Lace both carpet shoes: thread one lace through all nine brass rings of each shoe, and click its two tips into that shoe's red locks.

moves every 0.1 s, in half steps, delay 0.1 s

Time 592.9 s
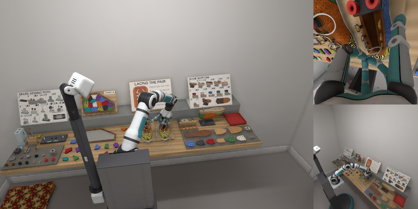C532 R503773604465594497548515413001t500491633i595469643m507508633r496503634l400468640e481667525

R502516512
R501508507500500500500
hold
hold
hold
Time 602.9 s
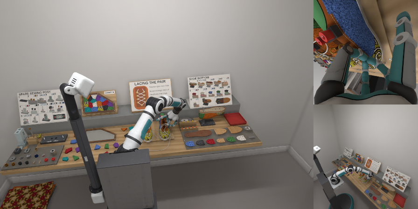C532 R516781609455589505521516404001t500493632i599468640m506507633r494506633l403468641e492680530

R523490496503508500500i496501502l506502503
R514478499502504499500
R507462499501500494500i497501501l503501502
R507442505503492485500i497501502
R509426508504484476500i496502502
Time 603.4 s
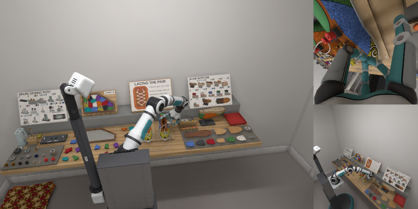C532 R521773610459591507520517404001t500493632i594469643m506507633r494507633l410471645e492677528

R509410511508476472500
R509402511513472469500
R506392508519470469500i498500501l500500499
R502388506521470472500
R501384507523470471500
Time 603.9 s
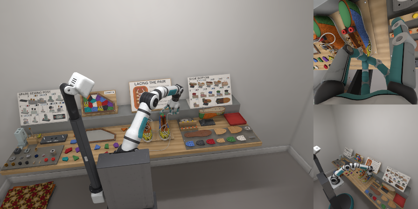C532 R524747613483598513548520415001t500493632i590471645m506507633r494507633l411471645e482663520

R501386507521470469500
R501384507520470471500
R502386506520470471500
R502386506520472471500
R501386504520474471500t500503498m495495495l501500501
